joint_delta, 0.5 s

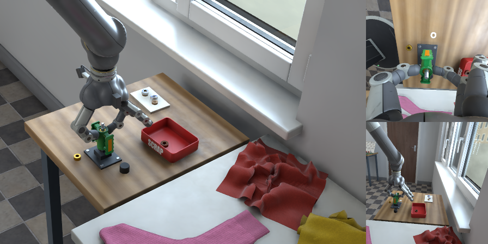R joints 3 26 -13 118 -1 43 -8, 513 -117 74, 0 0 -100, 90 -44 0, 23, tips 0 -26 157, 30 114 166, 0 20 159, -30 118 162. Torso joints 669. Base. Camera -487 -713 1007, 74 29 -60, 42 -91 8

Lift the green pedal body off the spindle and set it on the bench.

R487446486488456577497485t500508498i500491505m500488495r500485510 B500500500
